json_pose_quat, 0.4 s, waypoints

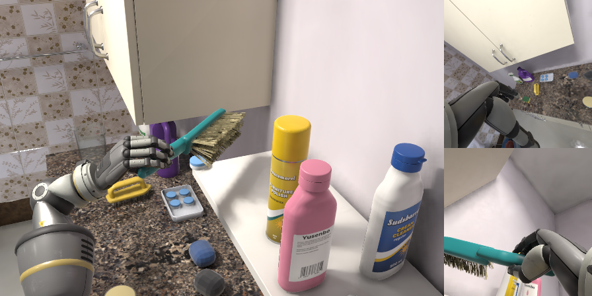R 434 -513 1469, 60 -78 -19, -4 -27 96, 17, tips 12 24 104, 18 53 105, 3 55 105, -11 48 102, -23 51 91. L 431 -20 1549, 0 0 -100, -100 0 0, 81, tips 13 10 103, 18 -89 104, 3 -89 105, -11 -90 102, -24 -88 86. Camera -138 -871 1877, 79 35 -50, 41 -91 1
{"right": {"position": [0.434, -0.513, 1.469], "rotation": [0.579, 0.752, 0.177, 0.260], "gripper": 0.017, "thumb": [0.012, 0.024, 0.104], "index": [0.018, 0.053, 0.105], "middle": [0.003, 0.055, 0.105], "ring": [-0.011, 0.048, 0.102], "little": [-0.023, 0.051, 0.091]}, "left": {"position": [0.431, -0.020, 1.549], "rotation": [0.000, -0.707, 0.707, 0.000], "gripper": 0.081, "thumb": [0.013, 0.010, 0.103], "index": [0.018, -0.089, 0.104], "middle": [0.003, -0.089, 0.105], "ring": [-0.011, -0.090, 0.102], "little": [-0.024, -0.088, 0.086]}}

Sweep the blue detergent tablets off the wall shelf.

{"right": {"position": [0.437, -0.506, 1.473], "rotation": [0.485, 0.817, 0.093, 0.297], "gripper": 0.001, "thumb": [0.017, 0.054, 0.090], "index": [0.017, 0.039, 0.100], "middle": [0.003, 0.047, 0.102], "ring": [-0.010, 0.047, 0.101], "little": [-0.023, 0.049, 0.091]}, "left": {"position": [0.431, -0.020, 1.550]}}
